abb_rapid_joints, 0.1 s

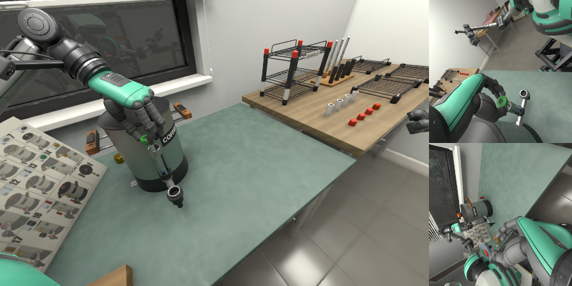R joints 68 49 -21 83 -51 103 -99, 499 -203 1046, -54 83 15, 41 42 -81, 30, tips 15 24 124, 23 69 126, 6 69 125, -10 40 66, -21 39 60. L joints 61 79 -16 112 127 -95 -45, 407 284 991, -2 -5 -100, -10 99 -5, 22, tips 13 -28 124, 23 -64 125, 6 -66 125, -10 -43 56, -22 -41 51. Torso joints 136. Base. Head 20 24. Camera 208 31 1180, 71 31 -63, 33 -94 -9
T_ROB_R: MoveAbsJ [67.8,49.5,-21.2,83.0,-50.6,102.7,-99.1], vmax, fine, tool0;
T_ROB_R: g_MoveTo 30.0;
T_ROB_R: Set_thumb [15.3,24.2,124.2];
T_ROB_R: Set_index [23.0,69.3,125.8];
T_ROB_R: Set_middle [6.3,69.1,125.1];
T_ROB_R: Set_ring [-9.9,40.1,65.9];
T_ROB_R: Set_little [-21.5,38.7,59.7];
T_ROB_L: MoveAbsJ [61.0,79.4,-16.4,111.6,126.7,-95.0,-44.9], vmax, fine, tool0;
T_ROB_L: g_MoveTo 21.9;
T_ROB_L: Set_thumb [13.3,-28.3,124.2];
T_ROB_L: Set_index [23.4,-64.1,125.4];
T_ROB_L: Set_middle [5.6,-66.3,125.0];
T_ROB_L: Set_ring [-10.1,-42.5,56.0];
T_ROB_L: Set_little [-21.7,-41.5,51.0];
Set_torso [135.7];
Set_base [0.0,0.0,0.0];
Set_head [19.9,24.4];

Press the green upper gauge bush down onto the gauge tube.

T_ROB_R: Set_thumb [15.0,23.5,124.3];
T_ROB_R: Set_index [23.0,69.4,125.8];
T_ROB_R: Set_middle [6.3,69.1,125.0];
T_ROB_R: Set_ring [-9.9,40.2,65.5];
T_ROB_R: Set_little [-21.3,38.6,59.7];
T_ROB_L: MoveAbsJ [60.5,79.7,-16.4,111.7,126.7,-94.7,-45.3], vmax, fine, tool0;
T_ROB_L: g_MoveTo 7.3;
T_ROB_L: Set_thumb [13.9,-41.1,120.6];
T_ROB_L: Set_index [22.5,-58.6,124.0];
T_ROB_L: Set_middle [5.6,-59.4,122.5];
T_ROB_L: Set_ring [-10.6,-42.1,56.4];
T_ROB_L: Set_little [-21.3,-41.3,51.5];
